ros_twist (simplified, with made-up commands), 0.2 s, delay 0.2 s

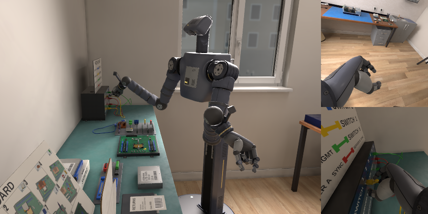R 390 -701 174, 64 -33 -69, -53 -85 -8, 19, tips 16 23 124, 15 71 125, 6 44 74, -10 40 66, -22 40 59. L 339 647 170, 37 62 -70, 92 -34 19, 17, tips 15 -24 124, 15 -69 125, 6 -43 74, -9 -40 65, -22 -39 59. Base. Camera 979 1168 577, -48 -84 -25, -87 49 1

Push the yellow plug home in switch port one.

right_twist: {linear: {x: -0.011, y: 0.009, z: -0.002}, angular: {x: 0.00, y: 0.00, z: 0.00}}
right_gripper: {position: 0.019}
right_thumb: {thumb_x: 0.000, thumb_y: 0.000, thumb_z: 0.000}
right_index: {index_x: 0.000, index_y: 0.000, index_z: 0.000}
right_middle: {middle_x: 0.000, middle_y: 0.000, middle_z: 0.000}
right_ring: {ring_x: 0.000, ring_y: 0.000, ring_z: 0.000}
right_little: {little_x: 0.000, little_y: 0.000, little_z: 0.000}
left_twist: {linear: {x: 0.000, y: 0.000, z: 0.000}, angular: {x: 0.00, y: 0.00, z: 0.00}}
left_gripper: {position: 0.017}
left_thumb: {thumb_x: 0.000, thumb_y: 0.000, thumb_z: 0.000}
left_index: {index_x: 0.000, index_y: 0.000, index_z: 0.000}
left_middle: {middle_x: 0.000, middle_y: 0.000, middle_z: 0.000}
left_ring: {ring_x: 0.000, ring_y: 0.000, ring_z: 0.000}
left_little: {little_x: 0.000, little_y: 0.000, little_z: 0.000}
cmd_vel: {linear: {x: 0.000, y: 0.000}, angular: {z: 0.00}}
